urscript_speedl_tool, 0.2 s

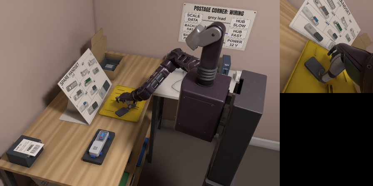R -72 947 1120, -21 97 14, -82 -25 52, 35, tips 13 7 95, 13 72 95, 5 36 61, -8 34 54, -18 33 49. Base. Camera 1003, 2 60 80, 100 -4 0

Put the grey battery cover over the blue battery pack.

speedl(in_tool([-0.001, -0.001, 0.009, 0.44, -0.03, 0.46]), a=5)
rq_move(141)
set_thumb([0.000, 0.000, 0.000])
set_index([0.000, 0.000, 0.000])
set_middle([0.000, 0.000, 0.000])
set_ring([0.000, 0.000, 0.000])
set_little([0.000, 0.000, 0.000])
set_base([0.000, 0.000, 0.00])
